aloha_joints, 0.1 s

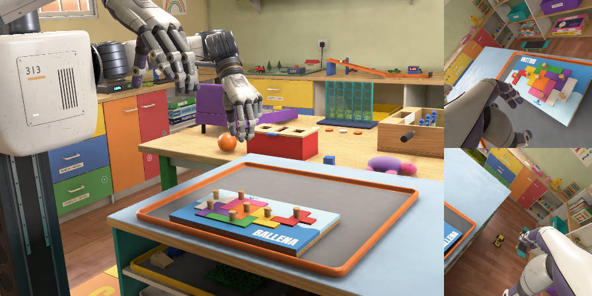R joints 105 33 -75 92 -108 93 -124, 608 -123 339, 0 0 -100, 100 0 0, 96, tips 15 -12 123, 21 106 124, 4 106 125, -13 107 122, -28 104 102. L joints 101 75 -96 126 79 -57 26, 478 248 162, 0 0 -100, -87 49 0, 47, tips 15 -16 124, 24 -78 125, 6 -78 125, -10 -41 66, -21 -39 59. Torso joints 607. Camera 1130 -653 431, -59 76 -26, 80 60 -6
[1.762, 1.306, -1.684, 2.195, 1.386, -1.002, 0.450, 0.49, 0.015, -0.016, 0.124, 0.024, -0.078, 0.125, 0.006, -0.078, 0.125, -0.010, -0.041, 0.066, -0.021, -0.039, 0.059, 1.834, 0.574, -1.316, 1.601, -1.888, 1.617, -2.163, 1.00, 0.015, -0.012, 0.123, 0.021, 0.106, 0.124, 0.004, 0.106, 0.125, -0.013, 0.107, 0.122, -0.028, 0.104, 0.102, 0.607]

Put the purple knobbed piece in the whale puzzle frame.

[1.761, 1.323, -1.678, 2.182, 1.427, -0.998, 0.379, 0.49, 0.015, -0.016, 0.124, 0.024, -0.078, 0.125, 0.006, -0.077, 0.125, -0.010, -0.041, 0.066, -0.021, -0.039, 0.059, 1.834, 0.574, -1.316, 1.601, -1.888, 1.618, -2.163, 1.00, 0.015, -0.012, 0.123, 0.021, 0.106, 0.124, 0.004, 0.106, 0.125, -0.013, 0.107, 0.122, -0.028, 0.104, 0.102, 0.607]
